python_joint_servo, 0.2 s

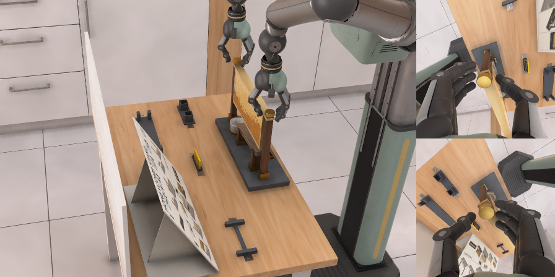R joints 115 49 -119 132 -71 8 17, 391 -221 287, -4 3 -100, -89 46 5, 36, tips 0 -28 145, 23 26 146, 0 26 147, -23 26 147. L joints 120 24 -123 127 -59 13 -15, 392 113 285, -5 2 -100, 92 -39 -5, 36, tips 0 28 145, 23 -25 146, 0 -26 147, -23 -26 146. Torso joints 853. Base. Camera 986 1497 1266, -23 -78 -59, -97 26 3
right.servo_j([2.014, 0.862, -2.083, 2.301, -1.241, 0.148, 0.290])
right.gripper.move(0.036)
right.move_thumb(0.000, -0.028, 0.145)
right.move_index(0.023, 0.026, 0.146)
right.move_middle(0.000, 0.026, 0.147)
right.move_ring(-0.023, 0.026, 0.147)
left.servo_j([2.087, 0.422, -2.152, 2.223, -1.029, 0.222, -0.264])
left.gripper.move(0.036)
left.move_thumb(0.000, 0.028, 0.145)
left.move_index(0.023, -0.025, 0.146)
left.move_middle(0.000, -0.026, 0.147)
left.move_ring(-0.023, -0.026, 0.146)
torso.move(0.853)
base.move(0.000, 0.000, 0.000)

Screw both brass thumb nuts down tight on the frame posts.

right.servo_j([2.038, 0.827, -2.114, 2.303, -1.226, 0.158, -0.095])
right.move_ring(-0.023, 0.025, 0.147)
left.servo_j([2.070, 0.461, -2.132, 2.239, -1.039, 0.210, 0.168])
left.move_index(0.023, -0.025, 0.147)
